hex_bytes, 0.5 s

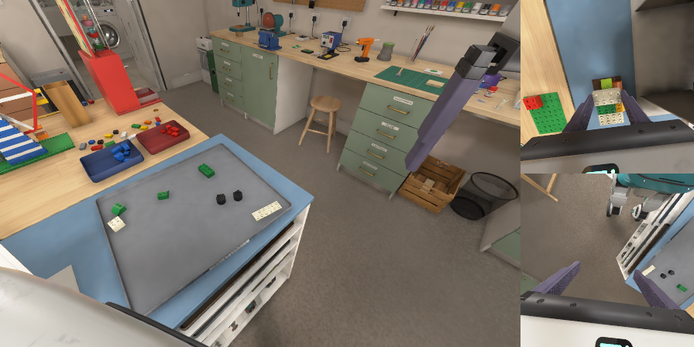R 269 181 183, 0 100 0, -94 0 34, 128. L -778 464 92, 0 100 0, 69 0 -72, 62. Base. Head 20 45. Camera 1369, 0 71 71, 100 0 0

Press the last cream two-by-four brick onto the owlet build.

8008008008008008000007E980289D800800800972800800800800800
